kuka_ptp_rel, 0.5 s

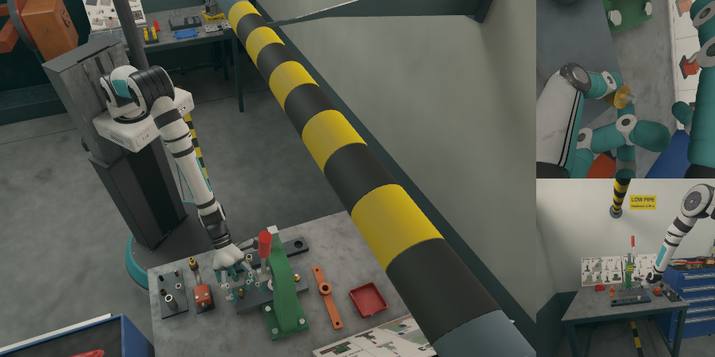R joints 19 60 97 21 -28 62, 718 -266 74, 66 -40 -64, -32 -92 24, 48, tips 0 -19 146, 86 -28 147, 35 48 147, -10 15 148, 20 7 93. Torso joints 782. Base. Camera 1052 -583 1065, -38 56 -73, 84 53 -3

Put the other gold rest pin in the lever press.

PTP_REL {A1 -0.50, A2 0.69, A3 -0.32, A4 2.38, A5 -0.93, A6 -2.85}
GRIP(33.7)
